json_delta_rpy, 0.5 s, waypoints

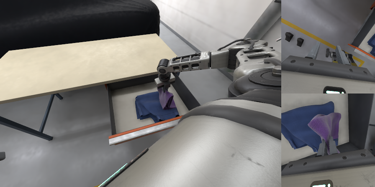R 360 -435 191, -8 -23 -97, -33 -91 24, 9. L 349 276 394, 26 -2 -97, -7 -100 0, 50. Base. Head -36 52. Camera 102 -44 704, 51 -36 -78, -58 -81 0

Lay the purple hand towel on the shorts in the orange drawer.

{"right": {"position": {"x": 40.1, "y": 113.4, "z": -86.3}, "rotation": {"roll": -12.1, "pitch": 4.2, "yaw": -0.5}, "grip": 0.04}, "left": {"position": {"x": 0.0, "y": -0.1, "z": 0.1}}, "base": {"forward": -0.1, "left": 0.0, "turn_left": 0.0}}
